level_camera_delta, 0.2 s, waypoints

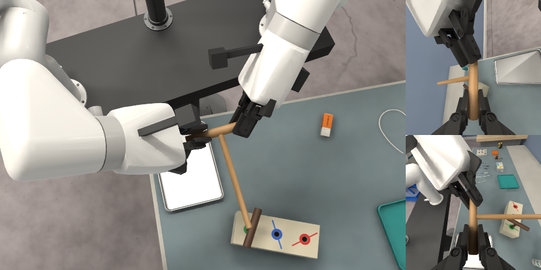R -17 582 180, 74 62 26, 27 8 -96, 15. L 70 592 212, -42 63 -66, -19 65 74, 15. Camera 1698, 0 95 30, 100 0 0

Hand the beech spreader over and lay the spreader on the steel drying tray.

R500500500500500500487 L500500500499500500537
